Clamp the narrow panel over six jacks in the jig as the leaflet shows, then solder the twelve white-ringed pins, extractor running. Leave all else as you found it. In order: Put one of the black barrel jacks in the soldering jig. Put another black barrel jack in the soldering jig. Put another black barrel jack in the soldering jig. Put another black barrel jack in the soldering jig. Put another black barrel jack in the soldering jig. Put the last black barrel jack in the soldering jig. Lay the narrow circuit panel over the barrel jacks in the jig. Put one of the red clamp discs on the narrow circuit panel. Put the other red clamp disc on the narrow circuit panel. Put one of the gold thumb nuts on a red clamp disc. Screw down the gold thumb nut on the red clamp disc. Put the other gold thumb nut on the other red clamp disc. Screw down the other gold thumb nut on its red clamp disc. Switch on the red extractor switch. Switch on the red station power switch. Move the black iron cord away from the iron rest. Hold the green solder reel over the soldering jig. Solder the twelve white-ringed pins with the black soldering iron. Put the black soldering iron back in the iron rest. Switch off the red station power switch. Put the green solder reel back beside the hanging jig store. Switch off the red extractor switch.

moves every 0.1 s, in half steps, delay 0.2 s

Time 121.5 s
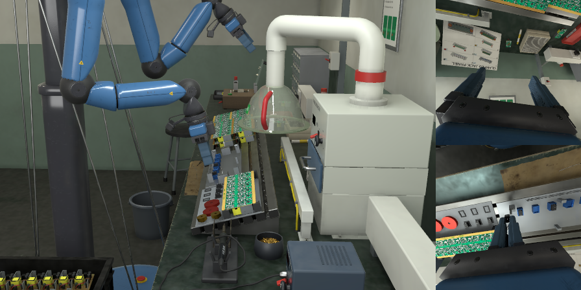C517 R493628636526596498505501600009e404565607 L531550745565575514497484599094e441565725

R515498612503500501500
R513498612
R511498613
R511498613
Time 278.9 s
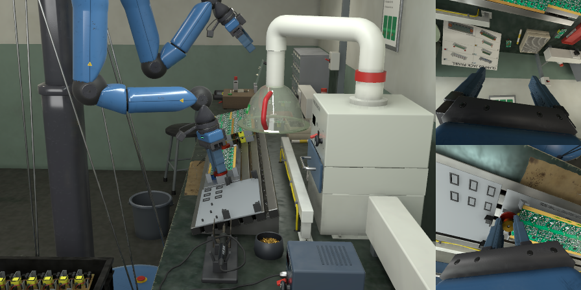C517 R501633628525597499463511592024e409566611 L531549745565575514497484599094e441565725

R509498501509534497500
R509498501509534497500
R509498501509534497500
R509498501509534497500
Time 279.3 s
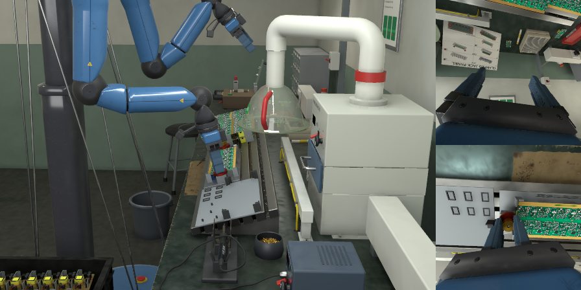C517 R501633628525597499488504599024e409566611 L531549745565575514497484599094e441565725

R509498501509534497500
R509498501509538497500
R509498501516562496500
R508498499524588496500
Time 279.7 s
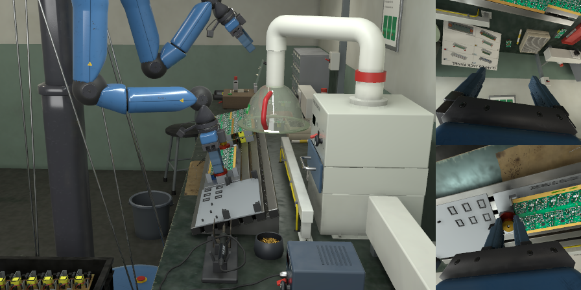C517 R501633628525597499521496598024e409566611 L531549745565575514497484599094e441565725

R508498499526600497500
R508498499526598497500
R508498497518574498500
R508498497512548498500
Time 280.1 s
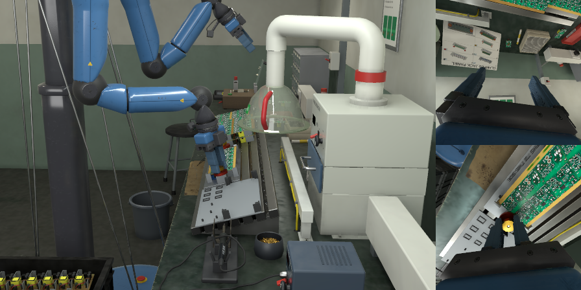C517 R501633629525597499575481564024e409566611 L531550745565575514497484599094e441565725

R508498497509538497500
R507500495508536497500
R505500496508534497500
R505500496509540497500
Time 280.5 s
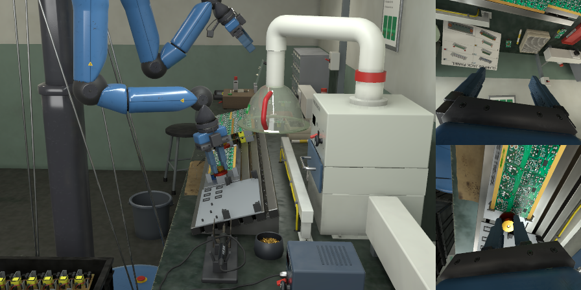C517 R501633629525597499590477536024e409566611 L531549745565575514497484599094e441565725

R505500496516564496500
R502500499500496500500
hold
hold
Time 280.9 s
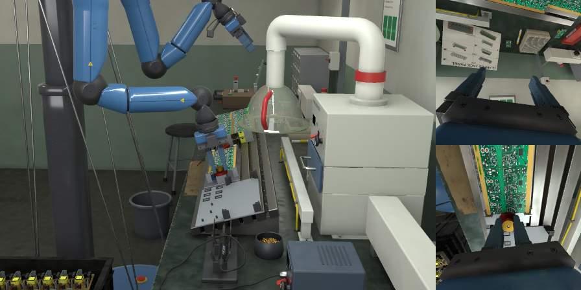C517 R501633629525597500595475517024e409566611 L531550745565575514497484599094e441565725

hold
hold
R499500498498498501512
hold
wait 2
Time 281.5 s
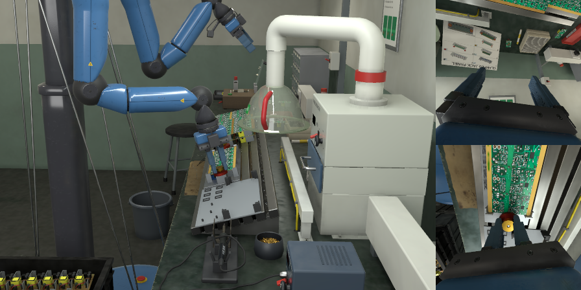C517 R501633629525597500594475523024e409566611 L531550745565575514497484599094e441565725

R500500500
hold
hold
R498488501
R494472500
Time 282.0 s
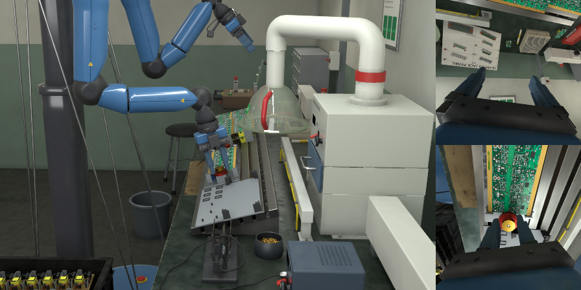C517 R501633628525597499594476524036e409566611 L531550745565575514497484599094e441565725

R490456495497492499500
R488448491496484499500
R496456478490464502500
R508474463484440502500
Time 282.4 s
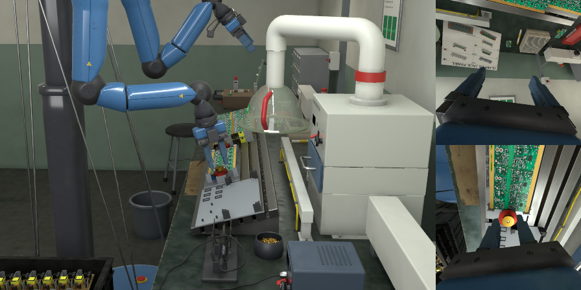C517 R500626628526597499593476528036e406565611 L531550745565575514497484599094e441565725

R516484451479424501500
R519488446477414502500
R522488443475408501500
R523486441473408497500
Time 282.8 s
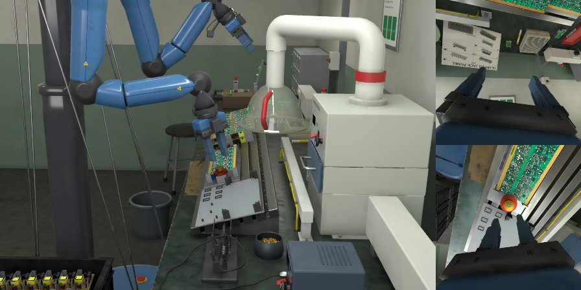C517 R502620619525597499569482570036e408566613 L531550745565575514497484599094e441565725

R541474438471422479500
R569460437472442451500
R585448442479466429500
R590440450488486419500
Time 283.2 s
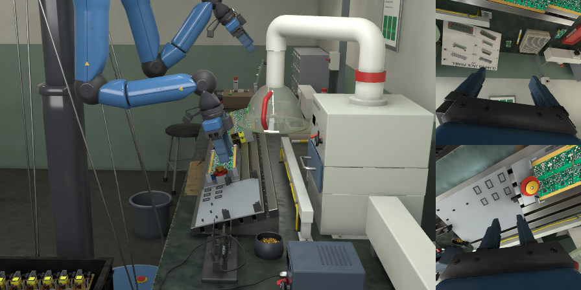C517 R510616606538593498514496599036e408566615 L531550745565575514497484599094e441565725

R587440458494498419500
R581450466496500431500
R576458470498500441500
R574470475499502456500
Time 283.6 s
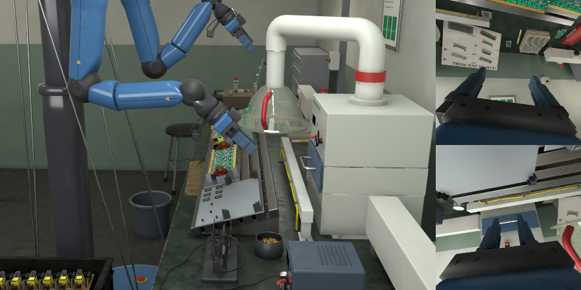C517 R529604596582558498502500600036e405565617 L531549745565575514497484599094e441565725

R572490482500504477500
R560500495499502492500
R540502500
R519502500
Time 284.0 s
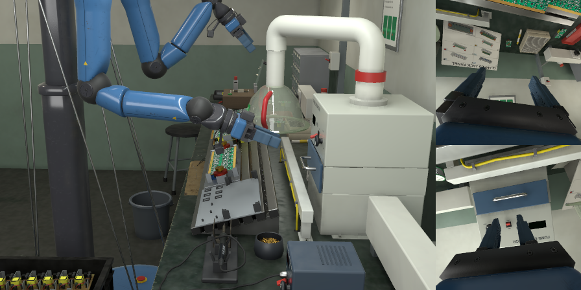C517 R546599591594535496504501600036e416566615 L531550745565575514497484599094e441565725

hold
hold
hold
hold
